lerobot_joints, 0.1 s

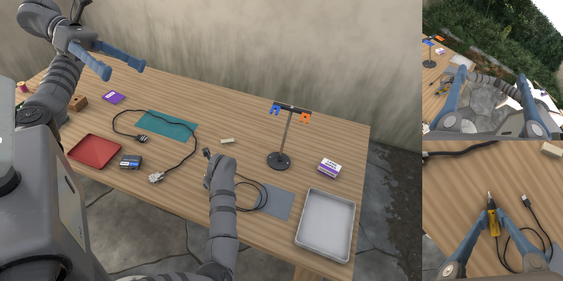R joints 58 5 -73 79 -142 85 -64, 523 161 23, 6 42 -90, 96 24 17, 20. L joints 82 71 -8 142 -91 85 37, 303 166 588, 61 -73 -30, -61 -68 41, 124. Camera 269 -453 961, 26 64 -72, 93 -38 0
{"right_j1.pos": 58.5, "right_j2.pos": 4.8, "right_j3.pos": -73.1, "right_j4.pos": 78.9, "right_j5.pos": -141.5, "right_j6.pos": 84.8, "right_j7.pos": -63.8, "right_grip.pos": 16, "left_j1.pos": 82.1, "left_j2.pos": 71.1, "left_j3.pos": -8.2, "left_j4.pos": 141.5, "left_j5.pos": -91.5, "left_j6.pos": 84.6, "left_j7.pos": 37.0, "left_grip.pos": 100}

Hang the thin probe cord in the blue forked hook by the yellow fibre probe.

{"right_j1.pos": 58.9, "right_j2.pos": 5.2, "right_j3.pos": -72.4, "right_j4.pos": 80.0, "right_j5.pos": -141.6, "right_j6.pos": 85.7, "right_j7.pos": -63.8, "right_grip.pos": 0, "left_j1.pos": 82.2, "left_j2.pos": 71.1, "left_j3.pos": -8.2, "left_j4.pos": 141.5, "left_j5.pos": -91.5, "left_j6.pos": 84.6, "left_j7.pos": 37.0, "left_grip.pos": 100}
